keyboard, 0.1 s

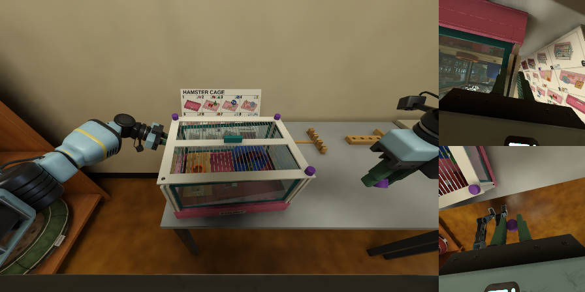R 330 268 165, 0 100 2, 100 0 0, 21. L -187 451 467, 85 53 9, -9 -2 100, 23. Base. Head 0 45. Camera 1354, 0 71 71, 100 0 0

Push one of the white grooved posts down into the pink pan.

R> x21 L> x23
